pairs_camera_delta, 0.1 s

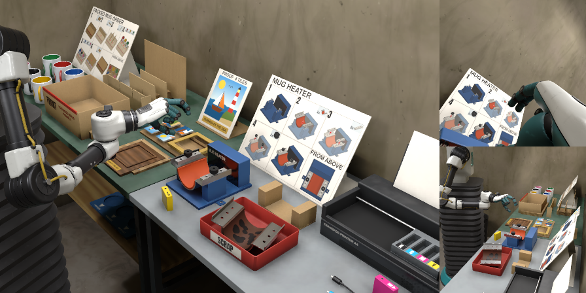R -121 -74 1632, 72 39 57, 56 -81 -16, 60, tips 15 9 124, 23 84 126, 6 84 125, -10 40 66, -21 39 59. Base. Camera 952, 0 -88 -48

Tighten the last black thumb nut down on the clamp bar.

done
